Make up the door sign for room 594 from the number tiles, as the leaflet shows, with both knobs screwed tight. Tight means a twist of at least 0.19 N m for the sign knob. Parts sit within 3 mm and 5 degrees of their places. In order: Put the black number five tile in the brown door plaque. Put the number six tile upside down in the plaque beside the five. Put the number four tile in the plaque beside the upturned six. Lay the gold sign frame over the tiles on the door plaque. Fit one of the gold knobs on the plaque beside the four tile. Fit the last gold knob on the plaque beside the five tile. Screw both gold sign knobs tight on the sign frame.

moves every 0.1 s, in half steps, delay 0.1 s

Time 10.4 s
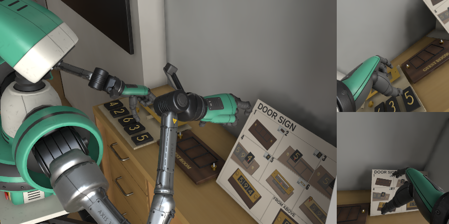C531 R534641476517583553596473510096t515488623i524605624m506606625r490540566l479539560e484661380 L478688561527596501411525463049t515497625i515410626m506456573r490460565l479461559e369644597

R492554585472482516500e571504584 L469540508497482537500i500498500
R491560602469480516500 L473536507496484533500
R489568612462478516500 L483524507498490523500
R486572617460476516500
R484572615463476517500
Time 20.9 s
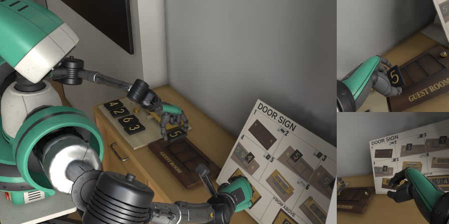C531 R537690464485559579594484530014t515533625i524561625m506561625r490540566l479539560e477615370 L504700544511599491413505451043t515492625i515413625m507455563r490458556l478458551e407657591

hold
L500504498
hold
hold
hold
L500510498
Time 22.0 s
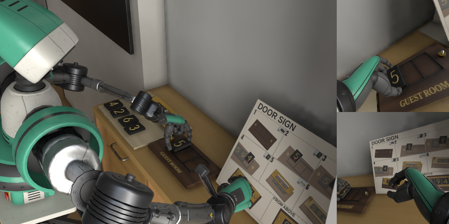C531 R537690464485559579594484530014t515533625i524561625m506561625r490540566l479539560e477615370 L506708542513599491414507450043t515492625i515413625m507455563r490458556l478458551e410662588

L494500501
L490498502
L490498502
L492498502t502482499r500499499
hold
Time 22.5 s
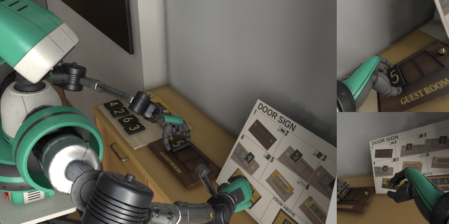C531 R537690464485559579594484530014t515533625i524561625m506561625r490540566l479539560e477615370 L505708543514599491414508450043t515492625i515412625m507455563r490458556l478458551e409662588

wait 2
Lt500491500i500510500
Lt499500500i500501500
Lt500501500i500499500
Lt500502500i500499500
Lt500502500i500499500
Lt500503500i500498500
Lt500507500i500495500m500501504r500501504l500501503
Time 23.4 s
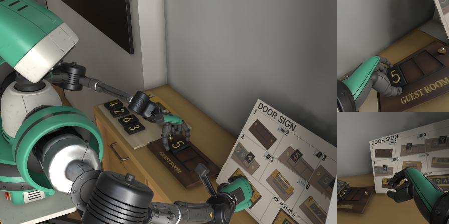C531 R537690464485559579594484530014t515533625i524561625m506561625r490540566l479539560e477615370 L504708543513599491414507450046t516494625i515410625m507455563r490457556l478458551e408662589

Lt499506500m500501506
Lt499505500m500500506r500502507l501502506
Lm500500506r500501504l500501503
L500496500t500500499i500501500m500500506r500501506l501502505
L498472502t500496500i500505501m500501504
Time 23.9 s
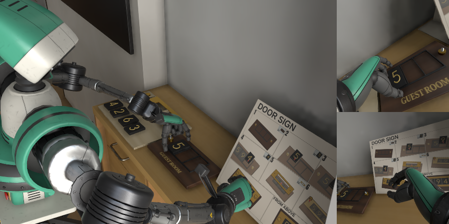C531 R537690464485559579594484530014t515533625i524561625m506561625r490540566l479539560e477615370 L504708543514599491414507450056t515501625i515405625m507456570r490459562l478460556e408662589

L491448508500500502500t500500499i500501500m500500502
L466446535501500504500t500501500e468464527
L439460563503500506500t500501500e432458538
L419476585503500507500e401458538
L410490593503500507500e389458528
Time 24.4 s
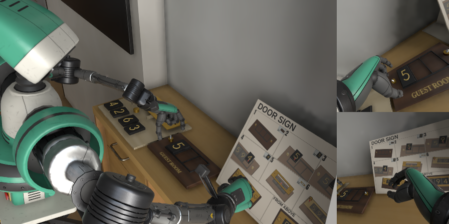C531 R537690463484559579594484530014t515533625i524561625m506561625r490540566l479539560e477615370 L498698550512599493413506450054t515501624i515407625m507456574r490460566l479461559e401656593

L409498595503498507500e380452521
L408500593504498509500
L410500593504500509500
L410500593506500509500
L412506591505498507500
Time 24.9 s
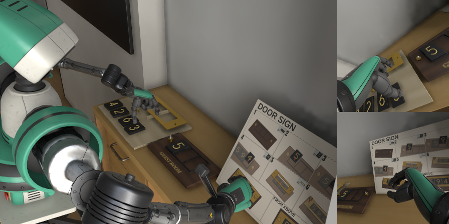C531 R537690464485559579594484530014t515533625i524561625m506561625r490540566l479539560e477615370 L474697574505600497414503450054t515500624i515406625m507456574r490460566l479461559e371644598

L418516583503498507500
L442536558
L468548533501500504500
L488536512
hold
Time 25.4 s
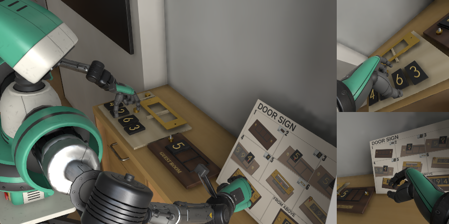C531 R537690463485559579594484530014t515533625i524561625m506561625r490540566l479539560e477615370 L457704592500600499414500449054t515500624i515406625m507456574r490460566l479461559e353635593

hold
hold
hold
hold
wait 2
L502518502
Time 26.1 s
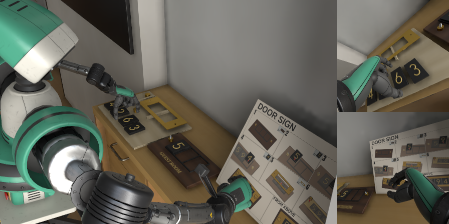C531 R537690464485559579594484530014t515533625i524561625m506561625r490540566l479539560e477615370 L457706592500600500414500449054t515500624i515406625m507456574r490460566l479461559e353635593

L505534503502498500500
L503536504
L500528502
L498514500500500500500
hold
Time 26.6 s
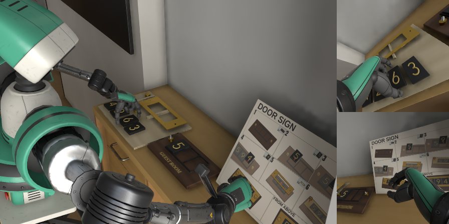C531 R537690464485559579594484530014t515533625i524561625m506561625r490540566l479539560e477615370 L458712593500600500414500448054t515500624i515406625m507456574r490460566l479461559e356637594

hold
hold
Lt500497500i500504500
Lt500492500i500509500
Lt500488500i500513500
Lt500499500i500502500
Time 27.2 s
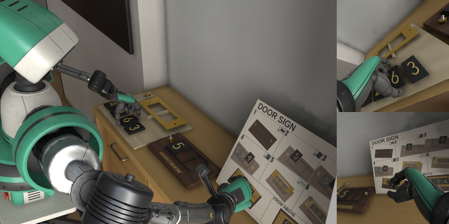C531 R537690464485559579594484530014t515533625i524561625m506561625r490540566l479539560e477615370 L457712593500600500414500448047t515495624i515411625m507456574r490460566l479461559e356637594

L500502500t500495500i501507500m500500499r500500499
Lt500488500i501513500m500500497r500500497l500499498
Lt500481499i501518499l501500497
Lt501483499m500500497r500500497l501499497
Lt501482499i501520499m500500497r500500497l501499497
Li502520499m500500497
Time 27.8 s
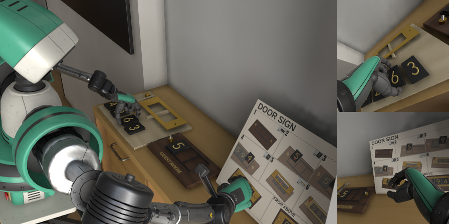C531 R537690464485559579594484530014t515533625i524561625m506561625r490540566l479539560e477615370 L457713593500600500414501448043t515492624i514413625m507456570r490460562l479461556e356637594

Lm500500497r500500497l500500498
L500498500m500500497l500500498
L500478498m500500497r500499497l500500498
L502454498500504500500
L513436485500522502500m500500497r500499498l500499498
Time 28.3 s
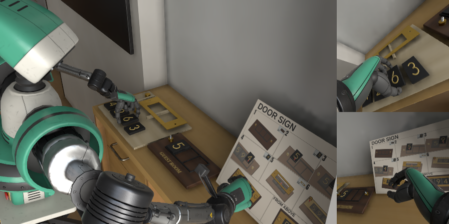C531 R537690464485559579594484530014t515533625i524561625m506561625r490540566l479539560e477615370 L457710593500600500414500449043t515493625i515413625m507456566r490459558l479460553e355637594

L529432470501544504500
L545454450501570504500
L557482438501590504500m500499499r500499499l500499499
L562498433503600504500
L562500433502600502500e581530519
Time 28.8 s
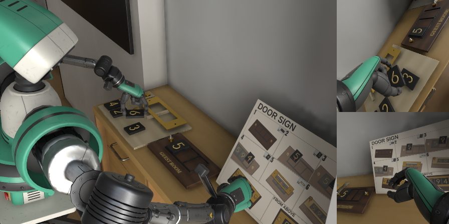C531 R537690464485559579594484530014t515533625i524561625m506561625r490540566l479539560e477615370 L467699582498600503400498502043t515493625i515413625m507455563r490458557l478459551e359638595

L560500433502600500500e591530515
L560500433504600499500
L560502431504600499500
L560498433502600498500
L560498433502600498500
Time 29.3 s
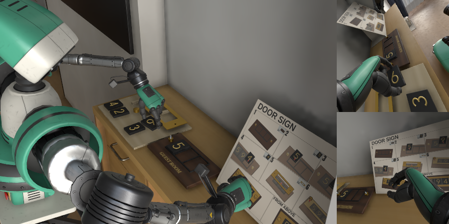C531 R537690464485559579594484530014t515533625i524561625m506561625r490540566l479539560e477615370 L483699564503600507439496579044t515493625i515413625m507455563r490458556l478458551e384647598

L558500434501600496500
L558500434501600496500t502482499i501519499r499499499e634510454
L559498436501600496500e635498441
L561498435501600494500e632492425
L561500435501598494500e627488408
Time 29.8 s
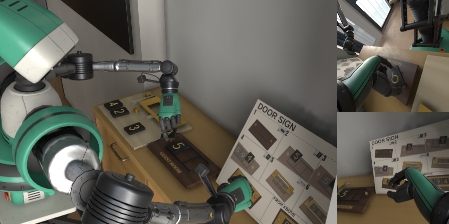C531 R537690464485560579594484530014t515533625i524561625m506561625r490540566l479539560e477615370 L499699547512599502524495597044t516493625i515414625m507455563r490457556l478458551e418652588

L559498438499596494500e618478393
L554502441499590496500e606474384
L542518455499568496500
L527532470500544498500
L512524489502522498500
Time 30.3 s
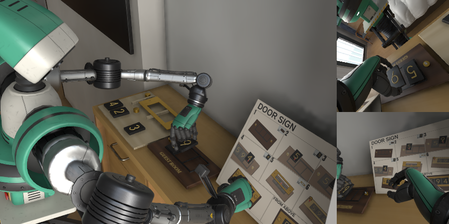C531 R537690463485559579594484530014t515533625i524561625m506561625r490540566l479539560e477615370 L512702532514599490583494555044t516493625i515414625m507455563r490457556l478458551e446648562

L504508497502508498500
L500500502
hold
hold
L500510502500502500500
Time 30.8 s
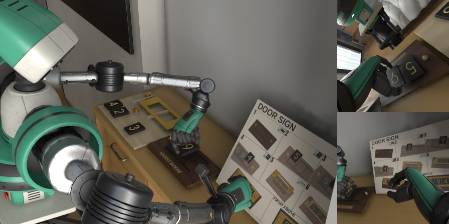C531 R537690464485559579594484530014t515533625i524561625m506561625r490540566l479539560e477615370 L513704531514599490586493550044t516493625i515414625m507455563r490457556l478458551e449648556

L499520504498502500500
L498522502
L500516500
L500510500
L498504500
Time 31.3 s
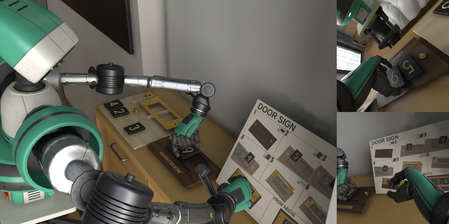C531 R537690464485559579594484530014t515533625i524561625m506561625r490540566l479539560e477615370 L513708532513598489587494549044t516493625i515414625m507455563r490457556l478458551e449649555

L494500501500502500500
L491498504
L491498504
L491500504
Lt500481499
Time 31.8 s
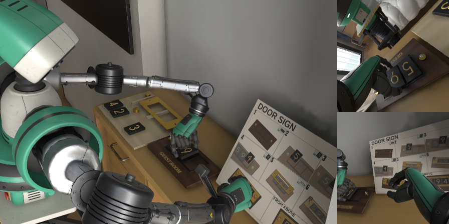C531 R537690463485559579594484530014t515533625i524561625m506561625r490540566l479539560e477615370 L511708532513598489587494548044t516493625i514414625m507455563r490457556l478458551e448650557

hold
L498498502
hold
Lt500486499i502514499
L498500502t500495500i501505500
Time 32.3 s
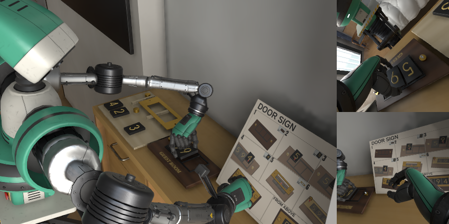C531 R537690463485559579594484530014t515533625i524561625m506561625r490540566l479539560e477615370 L511708532513598489587494548044t515493625i514414625m507455563r490457556l478458551e447650558

Lt500501500i500499500
Lt500501500i500499500
Lt500502500i500498500
Lt500502500i500498500
Lt500505500i500494500m500501502r500501501l500501501
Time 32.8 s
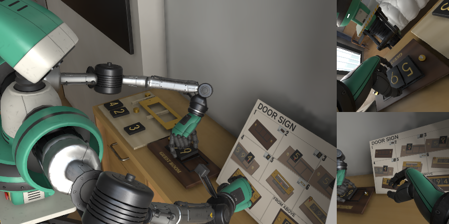C531 R537690464485559579594484530014t515533625i524561625m506561625r490540566l479539560e477615370 L511708532513598489587494548047t515496625i514411625m507455563r490457556l478458551e447650558

Lt500506500i500494500m500501506r500501502
Li501495500m500502507r500502506l501502505
Lt500502500m500501507r500501504l501501504
Lm500500506l501501506
L500494500t500499500i501502500r500501506l501501505
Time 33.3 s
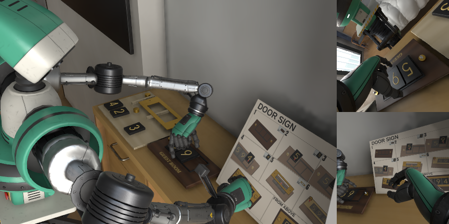C531 R537690464485559579594484530014t515533625i524561625m506561625r490540566l479539560e477615370 L511708532513598489587494548056t515502625i515405625m507457571r490459561l478460555e447650558

L498474500500498500500t500496501i500506501r500501505
L493452507500492500500t500499500i500501500m500500501l500500502
L472448534500464502500e457490574
L448460565503434504500e418502614
L429478587503414504500e383514629
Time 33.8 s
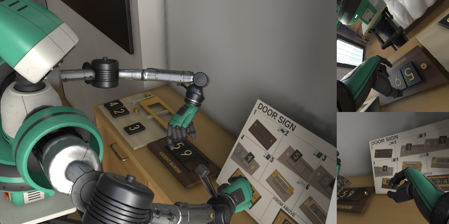C531 R537690463484559579594484530014t515533625i524561625m506561625r490540566l479539560e477615370 L507700537514599492578494562053t515500625i515407625m507457574r490460566l478461560e444648565

L421494595501406504500e362516617
L419500597499402504500e350510599
L421500595499400504500e344500577
L421500595497400507500e344494557
L421498597497400505500e345478540
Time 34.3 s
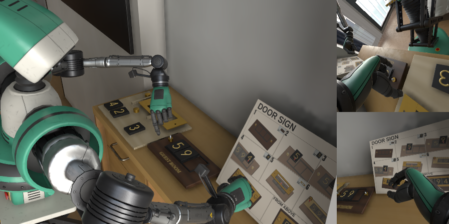C531 R537690464485559579594484530014t515533625i524561625m506561625r490540566l479539560e477615370 L488698562512599504504495600054t515500625i515406625m507457574r490460566l478461560e409651593

L421502599497402505500e348468524
L421500597496402503500
L423498597496402503500
L423498598496402503500
L423498598496402501500
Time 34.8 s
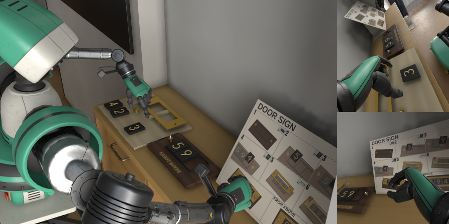C531 R537690464485559579594484530014t515533625i524561625m506561625r490540566l479539560e477615371 L467698587503600507425498566054t515500625i515406625m507457574r490460566l478461560e370642598

L421500599496402501500
L419500597496402499500
L421500597498402498500
L425506594498404498500
L431516587498412498500e465478476
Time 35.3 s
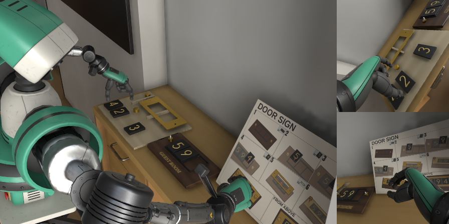C531 R537690464485559579594484530014t515533625i524561625m506561625r490540566l479539560e477615371 L447698613499600502401499484054t515500625i515406625m507457574r490460566l478461560e346628589

L451534563500438498500
L474544536502466498500
L490536512500486500500
hold
hold
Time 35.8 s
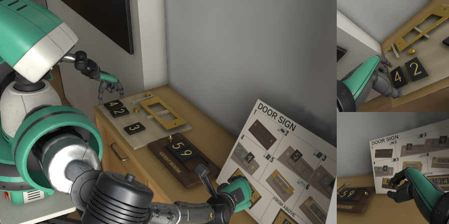C531 R537690464485559579594484530014t515533625i524561625m506561625r490540566l479539560e477615370 L438706624501600499415500447054t515500625i515406625m507457574r490460566l478461560e342626587

hold
hold
hold
L503518504
L505534507
L505536507
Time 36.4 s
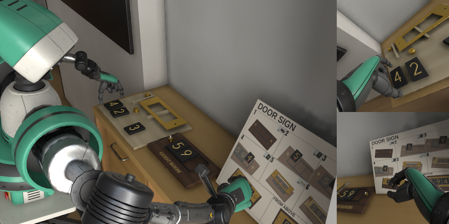C531 R537690464485559579594484530014t515533625i524561625m506561625r490540566l479539560e477615370 L439707625500600500415500447054t515500625i515406625m507457574r490460566l478461560e343627587

L503526504
L500514500
hold
hold
Lt500495500i500507500
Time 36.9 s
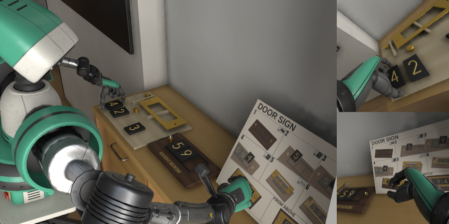C531 R537690464485559579594484530014t515533625i524561625m506561625r490540566l479539560e477615370 L439713625500600500415500447054t515500625i515406625m507457574r490460566l478461560e345629589

Lt500490500i500513500
Lt500489500i500513501
Lt500491500i500507501
Lt500498500i501505500
L500502500500500502500t501492500i502512500m500500498r500499498l501500498
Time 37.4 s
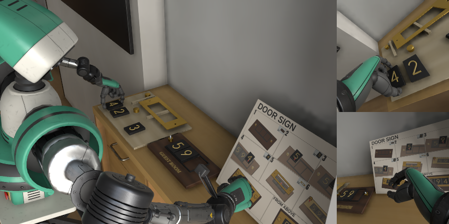C531 R537690463485559579594484530014t515533625i524561625m506561625r490540566l479539560e477615370 L439712625501600500415500447044t515494625i514412625m507457574r490460566l478461560e345629589

Lt501485500i502519499m500500497r500500497
Lt501483499i502520499m500500497l501500497
Lt500482499m500500497r500500497
Lt500483499m500500497r500500497l501500497
Lm500500497
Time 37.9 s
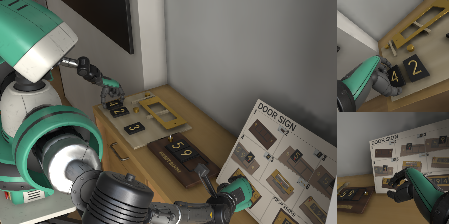C531 R537690464485559579594484530014t515533625i524561625m506561625r490540566l479539560e477615370 L439712625500600500415500447043t515493625i515414625m507457571r490460563l479461557e345629589

Lt501483499m500500497r500500497l500500498
Lm500500497l500500498
L498490498
L500466498m500500497r500499498l500499498
L512444488
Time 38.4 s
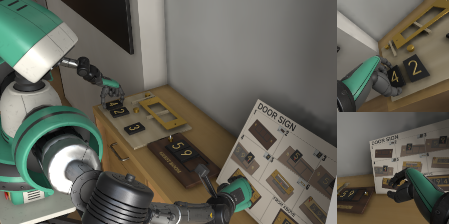C531 R537690464485559579594484530014t515533625i524561625m506561625r490540566l479539560e477615370 L439712625500600500415500447043t515493625i515414625m507457566r490460559l479461554e345628588

L528432466500500498500
L547446440497500496500m500499499r500499499l500499499
L566470420497502496500
L576492408497502496500
L579500403497500496500t502483499m500499499r500499499l500499499
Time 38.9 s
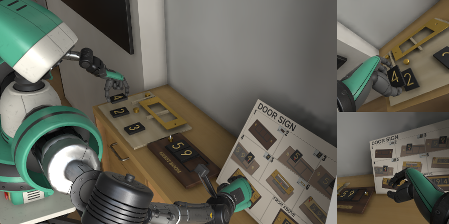C531 R537690463485559579594484530014t515533625i524561625m506561625r490540566l479539560e477615370 L448699614502600499415501447043t515493625i516414625m507456563r490459557l478459552e345628589

L577502402497500496500
L577500402497502494500
L577500402497502494500
L577500402497502496500
L577498402499502496500e595550516
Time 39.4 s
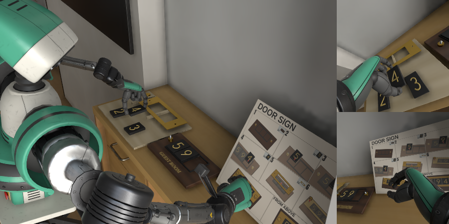C531 R537690464485559579594484530014t515533625i524561625m506561625r490540566l479539560e477615370 L468699588505600496414502448044t516493625i516414625m507455562r490458556l478458551e361639596

L577498402499502494500e602546509
L577500402497500494500e606546500
L577500402497500494500e610546489
L575500402
L575500402497502496500
